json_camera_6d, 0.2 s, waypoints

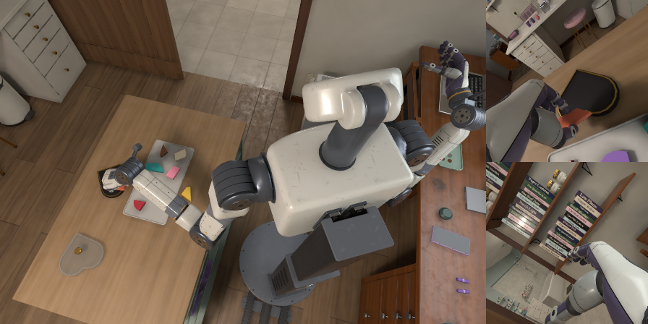R 603 -334 950, -69 -69 24, 73 -63 28, 96, tips 15 -12 123, 21 106 124, 4 106 125, -13 107 122, -28 104 102. L -473 84 1187, -2 44 90, 99 16 -6, 10, tips 15 -30 124, 16 -64 125, 6 -45 62, -10 -43 56, -22 -42 51. Base. Camera 1164, 1 -45 -90
{"right": {"position": [0.603, -0.334, 0.950], "rotation": [0.047, -0.367, -0.929, 0.726, -0.626, 0.284], "gripper": 0.096, "thumb": [0.015, -0.012, 0.123], "index": [0.021, 0.106, 0.124], "middle": [0.004, 0.106, 0.125], "ring": [-0.013, 0.107, 0.122], "little": [-0.028, 0.104, 0.102]}, "left": {"position": [-0.473, 0.084, 1.187], "rotation": [0.170, -0.885, 0.434, 0.985, 0.160, -0.060], "gripper": 0.010, "thumb": [0.015, -0.030, 0.124], "index": [0.016, -0.064, 0.125], "middle": [0.006, -0.045, 0.062], "ring": [-0.010, -0.043, 0.056], "little": [-0.022, -0.042, 0.051]}, "base": [0.000, 0.000, 0.000]}

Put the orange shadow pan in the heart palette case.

{"right": {"position": [0.603, -0.334, 0.950], "rotation": [0.048, -0.367, -0.929, 0.726, -0.626, 0.285], "gripper": 0.096, "thumb": [0.015, -0.012, 0.123], "index": [0.021, 0.106, 0.124], "middle": [0.004, 0.106, 0.125], "ring": [-0.013, 0.107, 0.122], "little": [-0.028, 0.104, 0.102]}, "left": {"position": [-0.492, 0.076, 1.191], "rotation": [-0.134, -0.887, 0.441, 0.991, -0.111, 0.078], "gripper": 0.000, "thumb": [0.016, -0.040, 0.121], "index": [0.017, -0.055, 0.122], "middle": [0.006, -0.045, 0.062], "ring": [-0.010, -0.043, 0.056], "little": [-0.022, -0.042, 0.051]}, "base": [0.000, 0.000, 0.000]}
